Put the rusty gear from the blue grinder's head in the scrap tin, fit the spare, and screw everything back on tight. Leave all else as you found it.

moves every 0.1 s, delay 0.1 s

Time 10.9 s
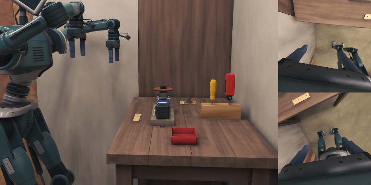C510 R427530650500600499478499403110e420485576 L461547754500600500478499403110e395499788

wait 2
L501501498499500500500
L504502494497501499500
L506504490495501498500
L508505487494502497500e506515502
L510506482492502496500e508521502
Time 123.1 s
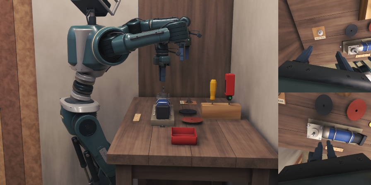C510 R528566689500600500534500406015e539502615 L565544748500600500455500411078e492496766

B499500499
B498500491
R500500500 B496500477
B493499460
B490499445
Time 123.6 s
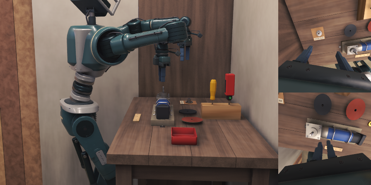C510 R528566686500600500532500405015e536502611 L566544745500600500452500412078e493496764

B488499434
B487500430
B487500429
B488500433
B490500441
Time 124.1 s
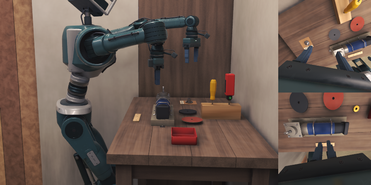C510 R519566661500600501509501400015e511502587 L570544710500600500433500426078e504496746

B492500454
B494500469
B497499486
hold
hold
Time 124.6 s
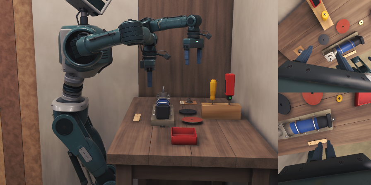C510 R511566647501600501494501400015e491502575 L568544687501600500423500436078e508496733

hold
hold
hold
hold
hold
R503500511 L501500512500497500460
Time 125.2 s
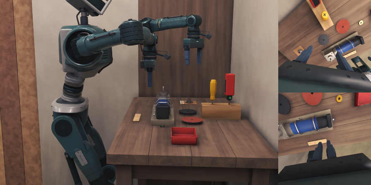C510 R511566647501600500494500400015e492502575 L568544688500600500423500436078e508496733

R506500524 L502501526500495500460
R509502539 L504502542500494500460
R511503548500501500500 L504504551500494500468
R512505551e528497550 L504507555500493500500e496498544
R513506552500501500500 L504510556500493500500e495499541
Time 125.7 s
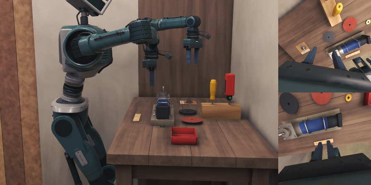C510 R514567661500600500494500400015e501501588 L569545703501600500428501430046e508495747

R513510552 L505513555500494500500
R512515550 L504518553500494501500
R511523546 L504524551500494501500
R510529539500501500500 L504528548500494500500
R506531525 L504534544500493500500e493514524
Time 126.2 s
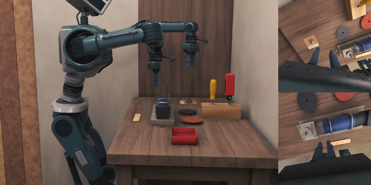C510 R521573688500600500493500400015e512504615 L571553731500600500437500422032e505498767

R503528511 L503540539500493500500e495515519
R501517502 L503545532501493500500
R501506500 L502549525501494500500
L502552519500494500500
L501553513500494500500
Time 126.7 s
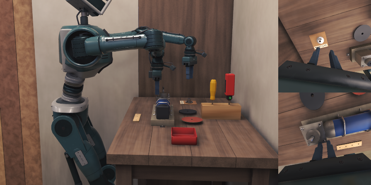C510 R522584695500600500492500400015e514510623 L573574750500600500447500415032e503508776

L501544506500494500500
L500533502500495500500e502514496
L500517501
L500506500
hold
